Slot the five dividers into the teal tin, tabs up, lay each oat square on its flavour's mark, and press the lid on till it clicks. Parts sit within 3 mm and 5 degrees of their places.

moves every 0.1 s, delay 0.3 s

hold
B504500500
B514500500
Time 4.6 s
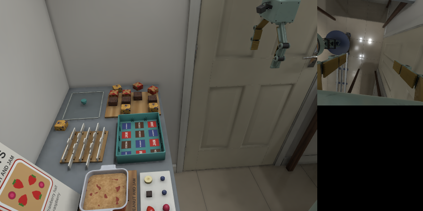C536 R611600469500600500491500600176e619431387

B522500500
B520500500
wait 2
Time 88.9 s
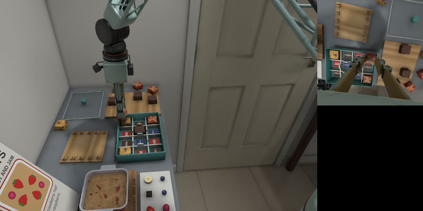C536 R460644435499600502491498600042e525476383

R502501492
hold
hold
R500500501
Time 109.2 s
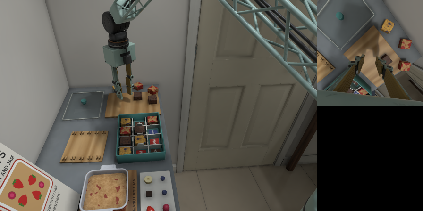C536 R456649481502600498572500569047e523504409

R482505540503510501500
R486504528503505502500
R491503518502502502500
R496502509
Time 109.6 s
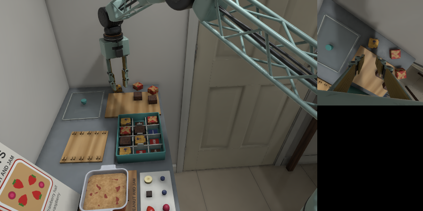C536 R447650502501600498588500548047e519526420

hold
hold
hold
R499505500501500500507
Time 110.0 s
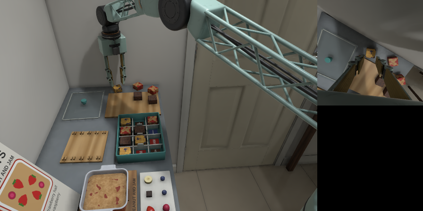C536 R443651510501600499590500544047e517539424

R499510500
R499515500
R500516500
R500513500
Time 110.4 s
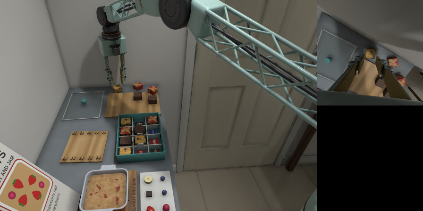C536 R443651510500600500590500544047e518538424

R500508500
R500503500
hold
hold
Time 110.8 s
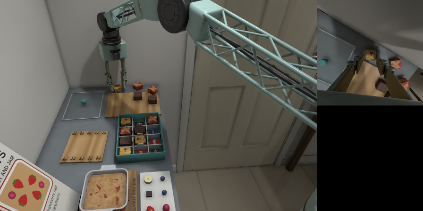C536 R443658510500600500590500544054e517541424

R500500500
R500500500500500500486
hold
hold
hold
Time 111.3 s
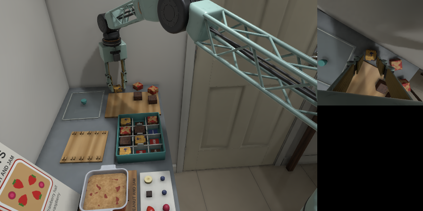C536 R443658510500600500590500544054e517541424

hold
hold
R500499500
R500492500
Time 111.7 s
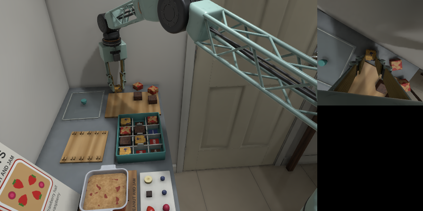C536 R443658510500600500590500544042e517541424

R500482500500501500500
R501468497500503500500
R504462493500506500500
R509469484500511500500
R513481476499517500500
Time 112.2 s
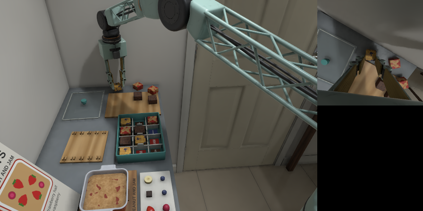C536 R443653510500600500590500543042e517539424

R516492471499520500500
R517496471499520499500
R517498471499520499500
R516500471499520499500
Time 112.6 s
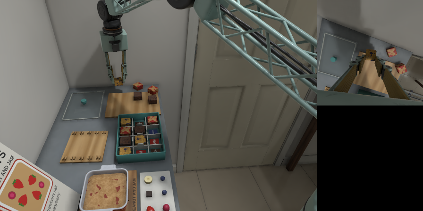C536 R447643503499600500597501525042e520522419

R516500471499520499500
R516499471499519499500
R516500471498519499500
R516500471498520499500
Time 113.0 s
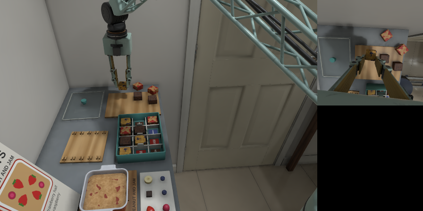C536 R453643492499600501600501500042e524506412

R516500471499520499500
R516500470499520499500
R516499470499520499500
R516500472498520499500
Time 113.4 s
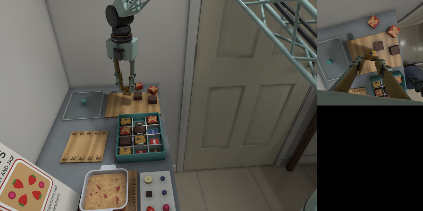C536 R460643478499600501595501468042e528495406

R517501471498519499500
R517500471499519499500
R517500470499520499500
R516500471499520499500
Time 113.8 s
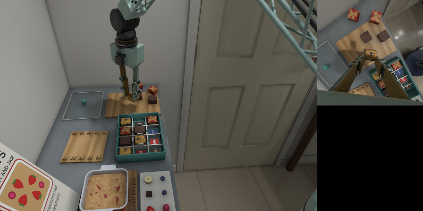C536 R467643466499600501581501442042e531485399

R516500471498520499500
R516500471498520499500
R516500471499520499500
R516501471499519499500
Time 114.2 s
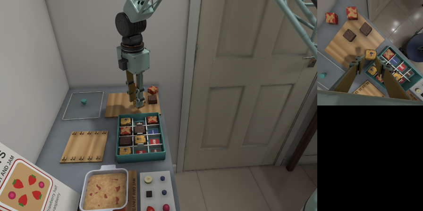C536 R474643454499600501561501421042e534477393

R516500471499519499500
R517500471498519500500
R517500469499518500500
R517501469499515499500
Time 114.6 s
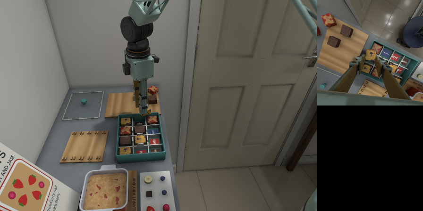C536 R481644441500600501536501407042e536471387

R513500475499509499500
R510500484498504499500
R505500493
hold
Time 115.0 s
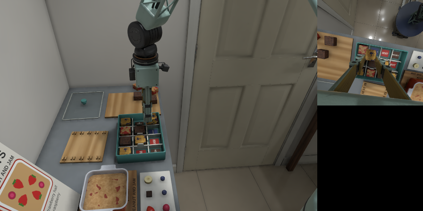C536 R487644429499600501512502401042e539465381

hold
hold
R500506500
R500513500
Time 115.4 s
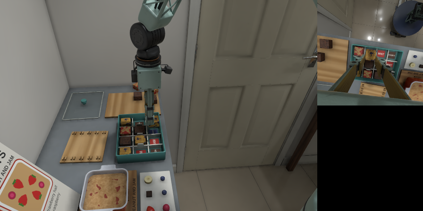C536 R489644426500600500510500401042e540463379

R500520500
R500522500
R500520500
R500516500
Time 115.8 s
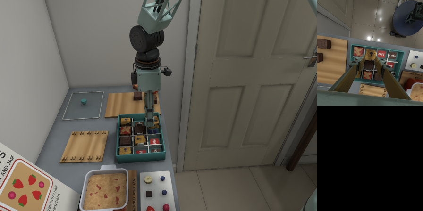C536 R489646426500600500510500401042e539465381

R500512500
R500509500
R500505500
hold
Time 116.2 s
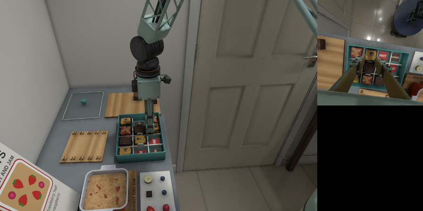C536 R489655426500600499510499401042e535470384

hold
R500501500500500500505
hold
hold
hold
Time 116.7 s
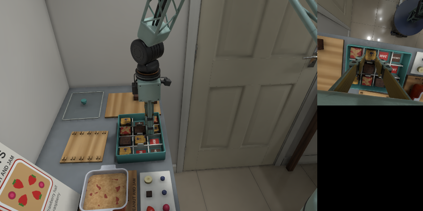C536 R489657426500600500510500401042e534471385

R500496500
R500488500
R500480504
R500474511
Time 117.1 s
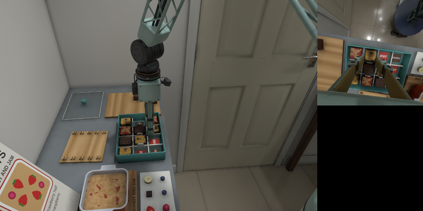C536 R489657426500600500510500401047e534471385

R501478524
R502486538500499500500
R501496549
R502501552
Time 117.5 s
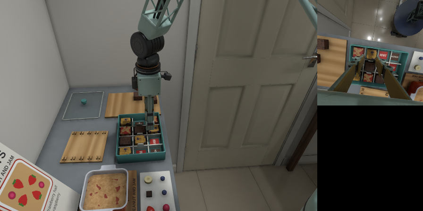C536 R489650428500600500510500401047e537467383

R502503552
R502503553501499500500
R502503553
R502503553502499500500
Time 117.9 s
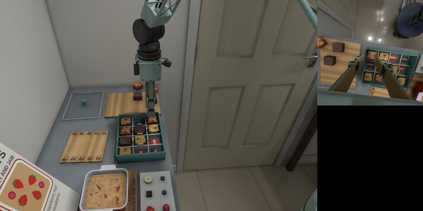C536 R490646446500600499511499401047e541471391

R502503548
R501503542
R501502532
R501501520
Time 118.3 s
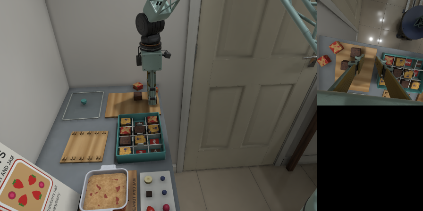C536 R491647468500600498512498401047e543480403

R500501511
hold
R500500501
hold
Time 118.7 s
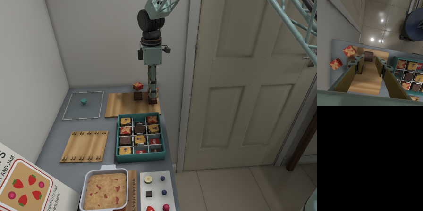C536 R491648482500600498513498401047e544486410

hold
R499505500500499500507
R499510500
R500515501
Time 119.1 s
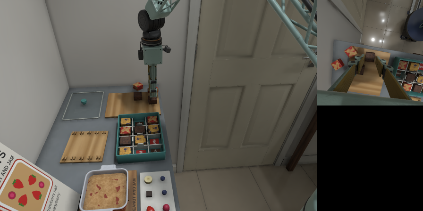C536 R491648483500600500513500401047e544486411

R500516500
R500513500
R500509500
R500503500
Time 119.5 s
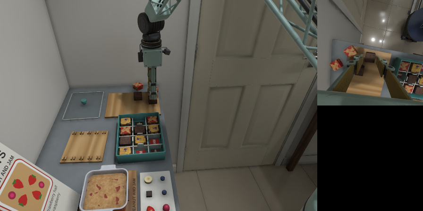C536 R491651483500600500514500401054e543488412

R500501500
hold
hold
R500500500500500500486
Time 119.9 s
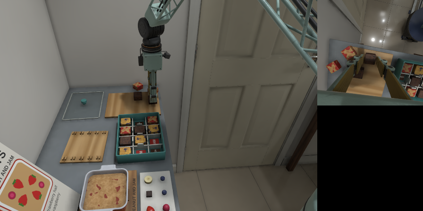C536 R491655483500600500514500401054e542490413

hold
hold
hold
hold
hold
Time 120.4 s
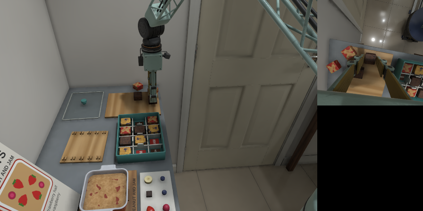C536 R491655483500600500514500401046e542490413

R500496500
R500488500
R500478498
R500468494
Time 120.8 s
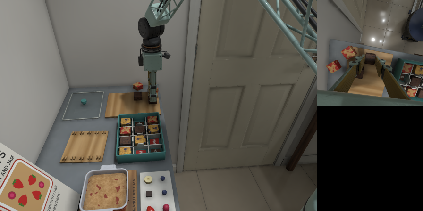C536 R491655483500600500514500401042e542490413

R501469481498500500500
R503478464496501499500
R503490451494501499500
R503498445493500499500
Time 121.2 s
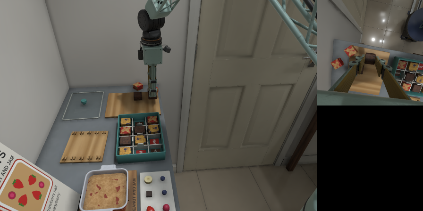C536 R491645481500600500514500401042e544485410

R504500443493500499500
R504502443493500498500
R503501442492501498500
R503502442492501498500
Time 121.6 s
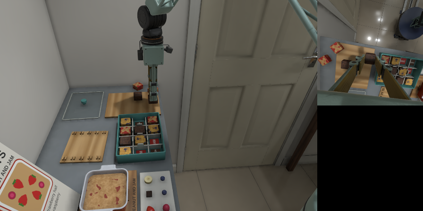C536 R492641461500600494513494401042e545475401

R504502443492500499500
R504502443492500499500
R504502443491501499500
R503502442491501499500
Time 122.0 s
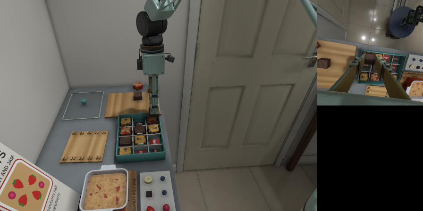C536 R494642437502599487511486402042e544469392

R504501446492500499500
R503501452493500499500
R503501463
R502501475496500499500
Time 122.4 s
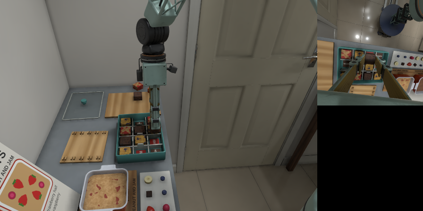C536 R495642414502598478510478403042e543465384

R501501487
hold
hold
R500500500
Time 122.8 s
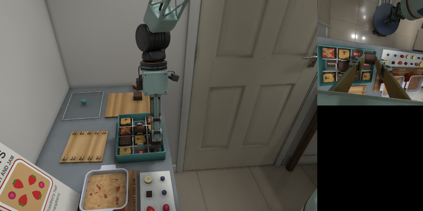C536 R496643400503597474510474404042e541462379

hold
R500503499
R500509500
R500515500
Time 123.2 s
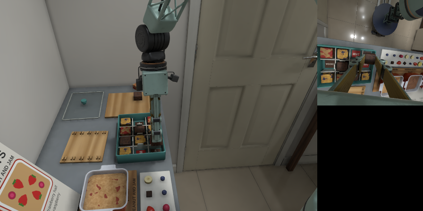C536 R496643400503596473510473404042e541462379

R500520500
R500521500
R500518500
R500513500
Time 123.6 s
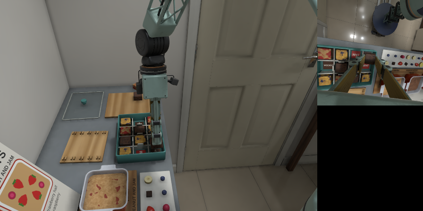C536 R496647400503596472510472404042e539465381

R500510500
R500507500
hold
hold
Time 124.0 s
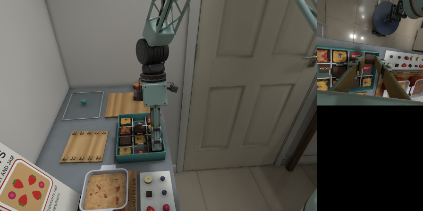C536 R496654400503596472510472405042e535469384

R500500500500500500507
hold
hold
hold
R500499500
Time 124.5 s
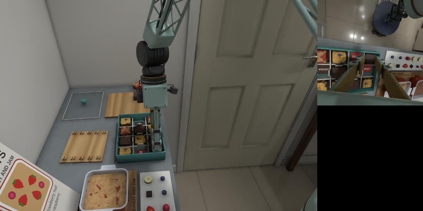C536 R496655400503596472510472404042e535470385

R500492502
R499484504
R499478507501499501500
R499479512501497501500
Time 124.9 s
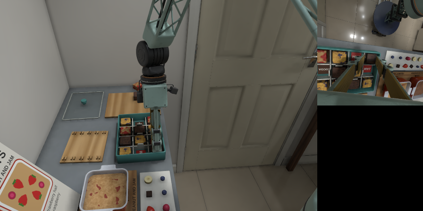C536 R496655400503596472510472404049e535470385

R499486527502494502500
R498494542503491502500
R498500552503489503500
R497501555504489503500
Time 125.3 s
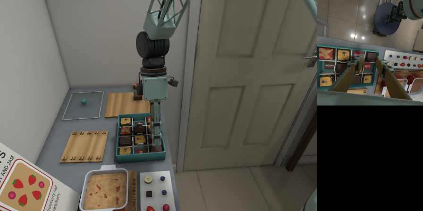C536 R496648403503596474512473404049e539466382

R497502556505489503500
R497502556506488503500
R497502556506488503500
R498502556506488502500
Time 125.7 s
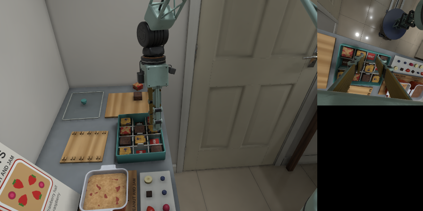C536 R495646422502597477527478406049e542469389

R497503556506488502500
R497502557507488502500
R497502557507488503500
R497502556507488503500
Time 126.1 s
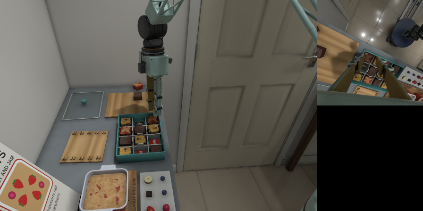C536 R494646445502598483543484411049e543475399

R497502556507488502500
R496501556507488502500
R497502557507489502500
R498503556507489501500
